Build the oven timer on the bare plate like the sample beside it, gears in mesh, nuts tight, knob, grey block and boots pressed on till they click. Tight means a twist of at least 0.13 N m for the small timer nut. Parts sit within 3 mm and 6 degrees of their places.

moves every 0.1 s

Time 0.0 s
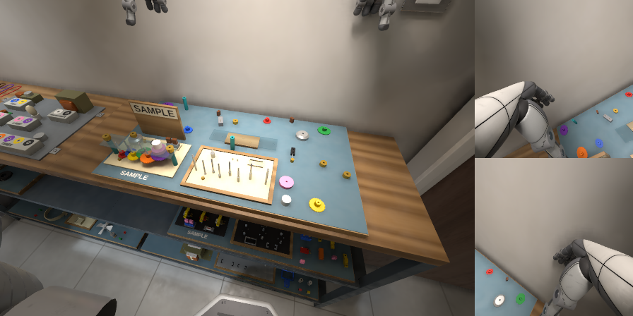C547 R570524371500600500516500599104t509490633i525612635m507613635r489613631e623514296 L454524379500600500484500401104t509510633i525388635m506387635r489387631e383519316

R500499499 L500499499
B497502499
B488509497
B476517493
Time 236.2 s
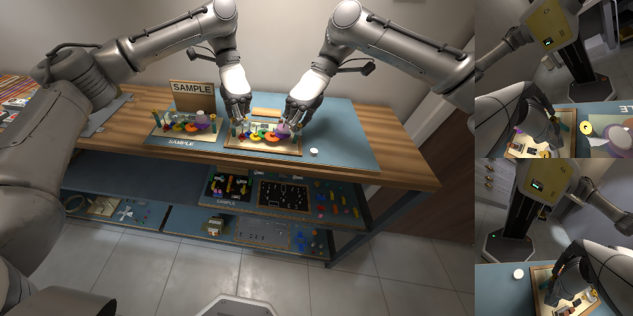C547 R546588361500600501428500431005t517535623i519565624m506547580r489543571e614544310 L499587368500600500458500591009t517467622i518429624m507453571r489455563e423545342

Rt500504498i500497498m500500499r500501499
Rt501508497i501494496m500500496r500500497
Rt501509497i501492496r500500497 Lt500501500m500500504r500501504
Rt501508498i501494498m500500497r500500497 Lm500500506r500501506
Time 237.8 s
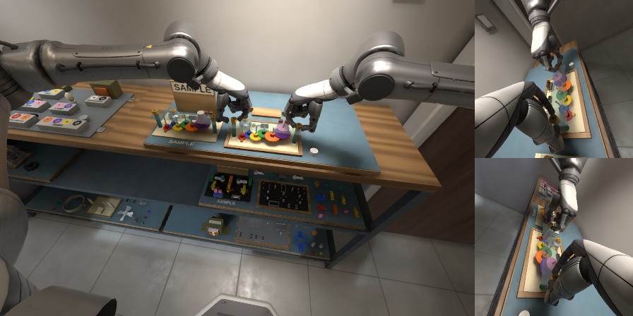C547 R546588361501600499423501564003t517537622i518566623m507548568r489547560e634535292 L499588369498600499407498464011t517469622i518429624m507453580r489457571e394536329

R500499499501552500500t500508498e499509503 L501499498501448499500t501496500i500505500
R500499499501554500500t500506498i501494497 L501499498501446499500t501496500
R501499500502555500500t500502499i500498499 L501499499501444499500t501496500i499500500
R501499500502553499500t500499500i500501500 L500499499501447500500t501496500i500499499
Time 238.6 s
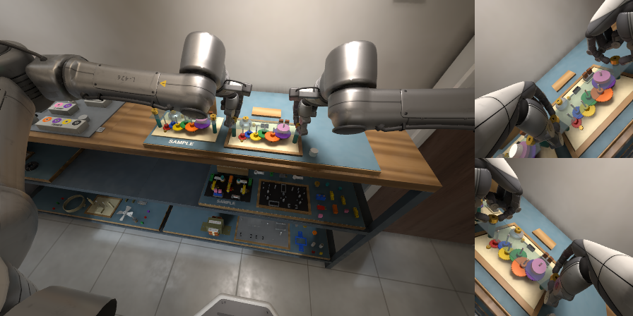C547 R545588361500600499498501600006t517535622i518568624m507548568r489547560e628537298 L499588368500600499466499406005t517464622i518433623m507453579r489456570e401539333

R501499498500445500500t499496499i499503499 L500499498500555500500t500492497r500500497e471495483
R501498499500443501500t500497500 L499499499500556499500t500492498i501509497m500500497r500500497
R501499500500445501500i500501500m500499503r500499503 L499499500500554499500t500493498m500500497r500500497
R501499501501448501500t500499500m500500506r500498506 L499499500500551499500t500493498i501509496m500500497r500500497
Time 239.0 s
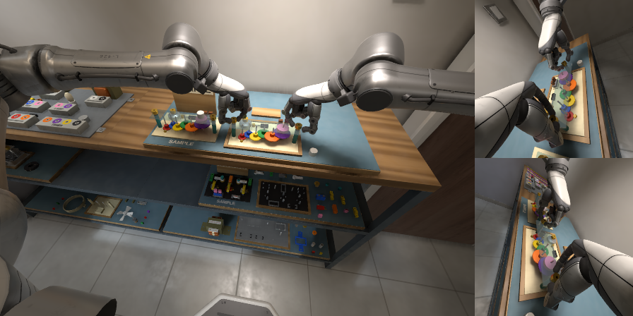C547 R546588361501600499421502562011t517532622i518571623m507547570r489546562e634535291 L499588369498600500406499466003t517463622i518434624m507453574r489456565e393537329

R500498501501449501500t500499500m500498508r500497507e490515514 L499499501499551499500t500493498m500500497r500499497
R499498500500447501500m500500509r500498508 L500499500499553499500
R499499499499444501500t500503500i500497500 L501498499499556499500t500493498m500500497r500499497
R499498499499442501500t500504500i500495500 L500498499499557500500t500493498
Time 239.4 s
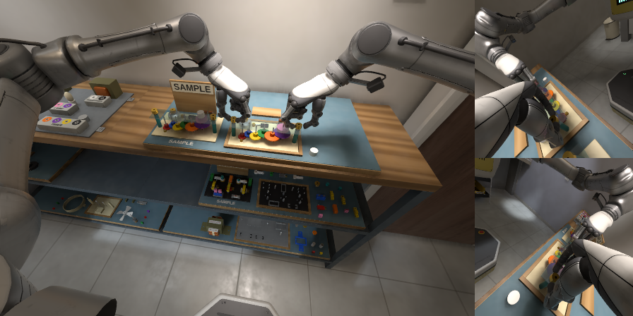C547 R546588361500600501401501489009t517533622i518569624m507547579r490543571e628541299 L499587369500600501409499542003t517463622i518434623m507453570r489455562e402541334

R499499499499442500500 L500498498499558500500t500496499i500504499m500500499r500500499
R499498499499442500500t501504500i501495500 L501498498499558500500t500500499i500500501m500500502r500500502e558505521
R499498498499456500500t501504501i500500499 L501498498499543500500t500501500i500499500
R499499498499479500500t500501500i500498499 L501498498500521501500
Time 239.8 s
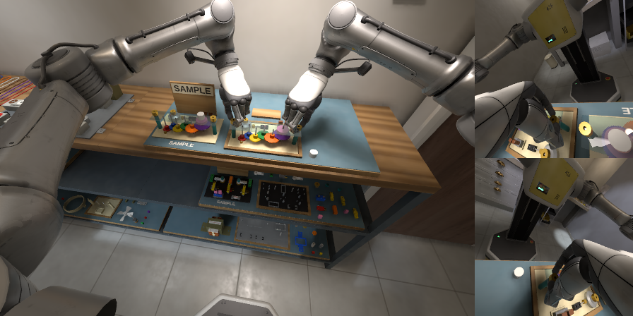C547 R546589361499600500430500429006t517535623i518567624m507547580r489543571e612546311 L499589368501600500456501590006t517465622i518433624m507453572r489455563e421545341

R499500497500509499500t500504498i500495497m500500498r500500498 L500499497500491501500t500501500i500499499
R499499498500536499500t500507497i501491497m500500496r500500497 L500499498500464501500i500498500
R499499498500551500500t501509497r500500497e538497472 L499499498500448501500t500502500i500497500e456495485
R500499498501556500500t501509497m500500497r500500497 L499499498500443500500
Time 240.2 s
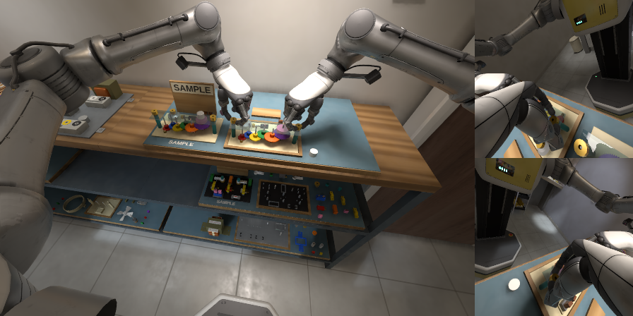C547 R545589361501600500407501464005t517535622i519564623m507547576r489543569e620545305 L499588368499600500423499564009t517467622i518431624m507453572r489455563e411543338

R501498499501557500500t501509497m500500497r500500497 L499498498500443499500
R501499500501556501500t501509498m500500497r500500497 L499499499501445499500t500502500m500500503r500501503
R500499500501554501500t500508497m500500497r500500497 L499500499501446499500m500500505r500501505
R500499499501551501500t500508497i501493497m500500497r500501497 L500499498501448498500m500500506r500501506
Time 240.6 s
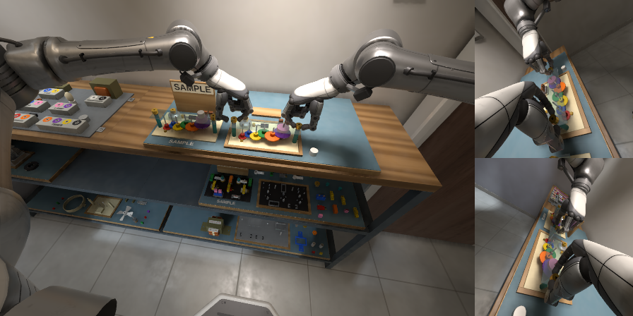C547 R546588361501600499414502551003t517537622i518565623m507547572r490543564e633538293 L498588369498600500402498479011t516469622i518430623m507453576r489456567e396536330

R500499499502550501500 L501499498501450498500t501497500i500502500m499500506r500500505
R500499499502552501500t500507498m500500497r500501497e500510502 L501499498501449499500t501495500i499500500r500500503
R500499499501554500500t500505498i501495498r500500499 L501500498501446499500t501495500e514512510
R500499499501556500500t500501500i500498500m500500501r500500501 L501499499501444499500t501495500
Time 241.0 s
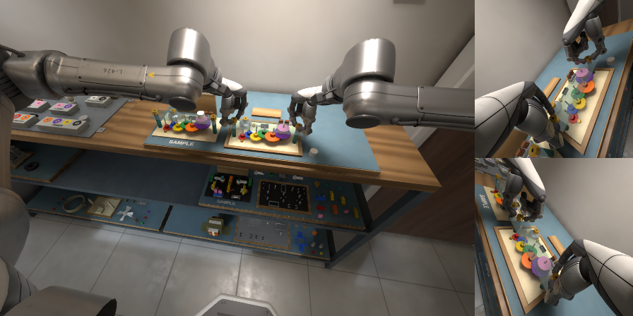C547 R545588361500600499472501596003t518537622i519566623m507547569r489544562e633540293 L499588369500600499443499418007t517465622i518429624m506454580r489456571e395537330

R500499499501552499500t500499500i500499500 L501499499501448500500t501495500
R501498499502532499500t500499500i500500499 L501498499501468500500t500499499i500502499m500499500
R501499499501506499500t500498500i500500499 L501499499501494501500t500496498i501505498m500499498r500500499
R501500498500477499500i500501500 L501500498501523501500t500493497i501508497m500500496r500500497e485498492
